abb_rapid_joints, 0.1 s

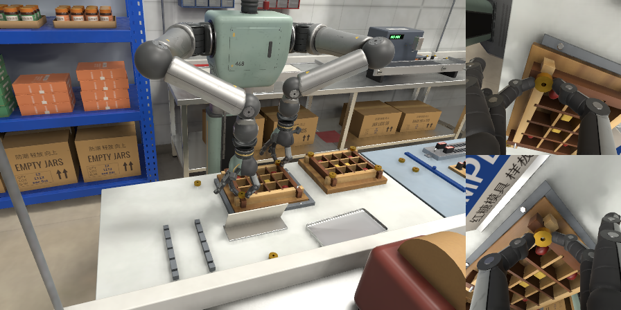R joints 94 31 -117 110 -65 -6 -66, 461 -140 73, 1 1 -100, -61 -79 -1, 19, tips 0 -20 144, 23 84 143, 0 17 146, -23 82 143. L joints 95 17 -122 131 -61 -14 34, 300 73 72, -4 -3 -100, 96 27 -4, 19, tips 0 20 144, 23 -81 144, 0 -17 145, -23 -81 144. Torso joints 782. Base. Camera 1252 -459 713, -81 29 -50, 31 95 4
T_ROB_R: MoveAbsJ [93.8,30.6,-116.7,109.5,-64.8,-5.5,-65.6], vmax, fine, tool0;
T_ROB_R: g_MoveTo 19.2;
T_ROB_R: Set_thumb [0.0,-20.0,144.2];
T_ROB_R: Set_index [23.0,83.8,143.2];
T_ROB_R: Set_middle [0.0,16.8,145.7];
T_ROB_R: Set_ring [-23.0,82.2,143.4];
T_ROB_L: MoveAbsJ [95.0,16.8,-121.5,131.1,-61.3,-14.2,34.4], vmax, fine, tool0;
T_ROB_L: g_MoveTo 19.2;
T_ROB_L: Set_thumb [0.0,19.9,143.9];
T_ROB_L: Set_index [23.0,-80.9,143.9];
T_ROB_L: Set_middle [0.0,-17.0,145.0];
T_ROB_L: Set_ring [-23.0,-81.2,143.8];
Set_torso [782.1];
Set_base [0.0,0.0,0.0];

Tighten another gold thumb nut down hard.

T_ROB_R: MoveAbsJ [91.6,31.6,-113.5,109.4,-67.1,-6.6,-44.4], vmax, fine, tool0;
T_ROB_R: g_MoveTo 4.2;
T_ROB_R: Set_thumb [0.0,8.4,129.9];
T_ROB_R: Set_index [23.0,88.2,140.1];
T_ROB_R: Set_middle [0.0,-22.1,121.7];
T_ROB_R: Set_ring [-23.0,80.6,143.7];
T_ROB_L: MoveAbsJ [95.8,16.3,-122.1,131.0,-60.6,-13.2,16.1], vmax, fine, tool0;
T_ROB_L: g_MoveTo 4.3;
T_ROB_L: Set_thumb [0.0,-7.2,130.4];
T_ROB_L: Set_index [23.0,-78.8,145.0];
T_ROB_L: Set_middle [0.0,20.1,123.0];
T_ROB_L: Set_ring [-23.0,-78.2,144.8];
